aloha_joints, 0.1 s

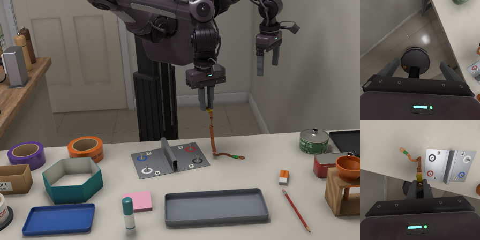R joints -9 125 11 119 -71 29 -18, 394 -368 161, 1 1 -100, -52 -85 -1, 15. L joints 119 5 -100 89 -84 29 173, 442 -41 188, 0 0 -100, 0 -100 0, 110. Torso joints 687. Camera 1049 -1385 723, -53 72 -45, 81 58 -5
[2.080, 0.096, -1.739, 1.557, -1.460, 0.505, 3.018, 1.00, -0.163, 2.174, 0.196, 2.083, -1.235, 0.505, -0.306, 0.14, 0.687]

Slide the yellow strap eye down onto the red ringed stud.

[2.082, 0.096, -1.738, 1.557, -1.462, 0.506, 3.017, 1.00, -0.113, 2.117, 0.062, 2.139, -1.198, 0.403, -0.044, 0.00, 0.686]
